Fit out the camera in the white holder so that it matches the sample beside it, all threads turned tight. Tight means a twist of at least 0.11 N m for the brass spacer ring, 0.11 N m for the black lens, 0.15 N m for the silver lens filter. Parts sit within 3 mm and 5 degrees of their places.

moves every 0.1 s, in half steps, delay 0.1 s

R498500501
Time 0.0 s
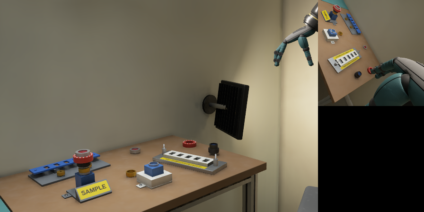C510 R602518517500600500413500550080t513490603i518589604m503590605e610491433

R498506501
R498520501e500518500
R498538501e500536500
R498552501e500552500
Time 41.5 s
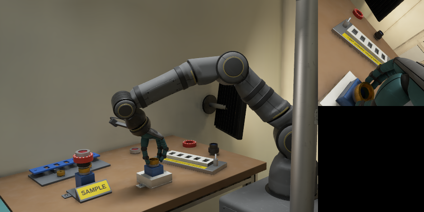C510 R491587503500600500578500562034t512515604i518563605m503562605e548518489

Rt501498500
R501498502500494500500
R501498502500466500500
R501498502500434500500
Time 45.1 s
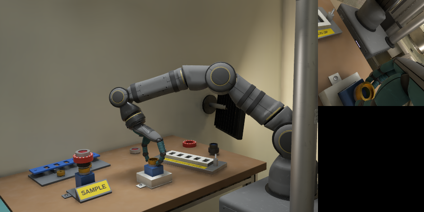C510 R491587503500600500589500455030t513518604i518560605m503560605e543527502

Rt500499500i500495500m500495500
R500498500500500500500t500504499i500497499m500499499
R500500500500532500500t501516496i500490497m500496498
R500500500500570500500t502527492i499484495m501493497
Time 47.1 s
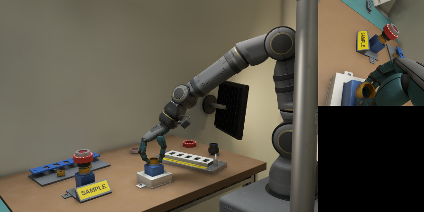C510 R491587503501600500400501504024t513520604i518557605m503557605e583502485

R499500503499558503500
R499500503501556502500
R499500503501556502500
R500500504500558500500
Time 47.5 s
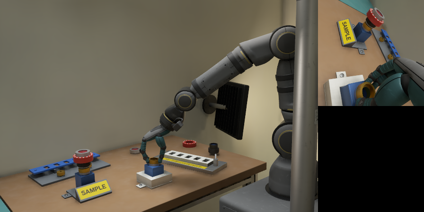C510 R491587503501600500406501534024t513520604i518557605m503557605e584502483

R500500504501562502500
R500500504501568502500
R500498504501580502500
R500498504501596502500
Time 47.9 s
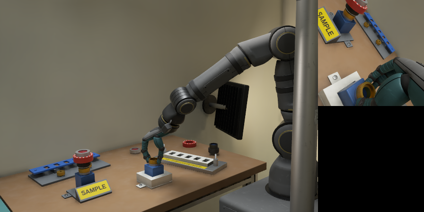C510 R491587503501600499424501565024t513520604i518557605m503557605e581502483

R502498504501616502500
R502500504503630501500
R502500504503632501500
R503500503502626499500
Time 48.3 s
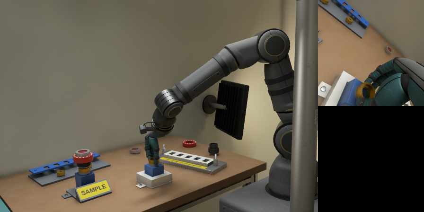C510 R491587503500600499480501598024t513520604i518557605m503557605e570506486

R503500501502612499500
R503500501502600499500
R503500501502592499500
R503500501502588499500
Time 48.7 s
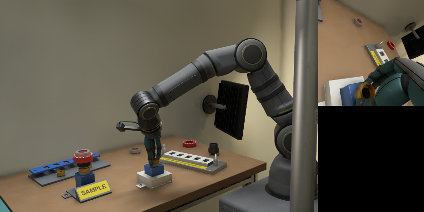C510 R491587503499600500537501593024t513520604i518557605m503557605e557512488

R503500501501586497500
R503500501499582498500
R503500501499560498500
Rt507529489i499483494
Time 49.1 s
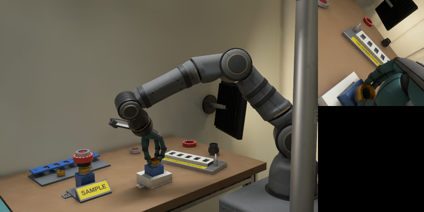C510 R491587503500600500574500568024t508520604i518556605m503558605e549518490

hold
R504500500
Rt510529489
hold
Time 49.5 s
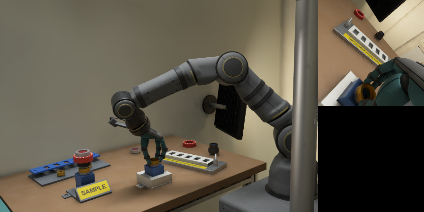C510 R491587503500600500578500563024t508520604i519556605m503558605e548519490

R503500501500496500500t506515496i498492497m500495498
R503500501500492500500t499500500i500499500m500500501
R503500501500486500500t499499500i500501500m500501500
R503500501500484500500t500499500i500502500m500502500
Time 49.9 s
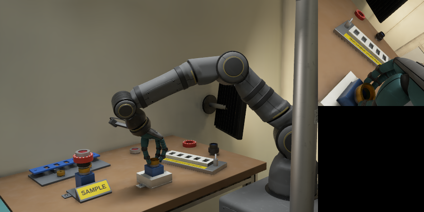C510 R491587503500600500576500566027t508518604i520557605m503559606e548518490

R503498501500482500500t500499500i500502500m500503500
R501498502500482500500t500499500i500503500m500503500
R501486502500480500500t501494500i500507500m500506500
R501464502500478500500t503490500i499511501m500509500
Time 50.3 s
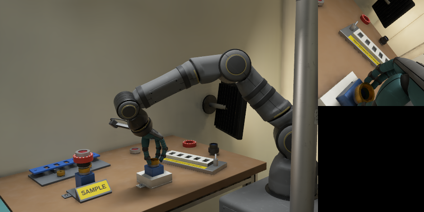C510 R491587503500600500569500573034t508515604i520561605m503562605e550517489

R511442510500472500500t504495500i499506500m500505500
R527424527500462500500t503494500i499508500m500507500
R550432555500452500500t502496500m500505500
R575460583500448500500i499505500
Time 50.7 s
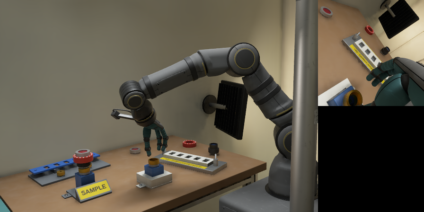C510 R495577506500600500554500584051t512507604i519571605m503571606e559511488

R596492604500448500500
R607512615500448500500
R613518619500448500500
R613520619500448500500
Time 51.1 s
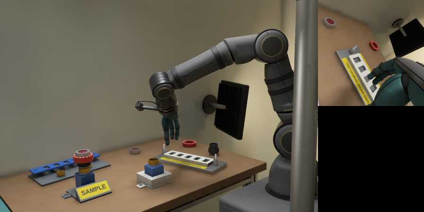C510 R510577523500600500527500596054t512506604i518573605m503573606e578503485

R613522619500450500500
R613522619500450500500
R610522618500448500500
R610522618502448499500
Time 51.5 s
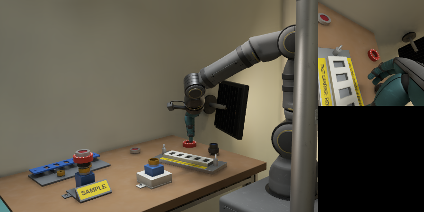C510 R526580540500600499503501600054t512506604i518573605m503573606e590502481

R607522615502450499500
R602522608503452501500
R585528589503458501500
R557538560503466501500
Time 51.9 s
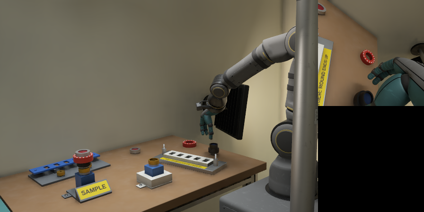C510 R544585559500600499473501596054t512506604i518573605m503573606e596502480

R530538533502476499500
R513528514502486499500
hold
R502504504
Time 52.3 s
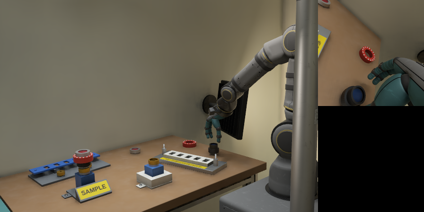C510 R547589563500600499463500593054t512506604i518573605m503573606e595502483

hold
hold
hold
R497514499t500501500i500499500m500499500
R495530498t500502500i500498500m500498500
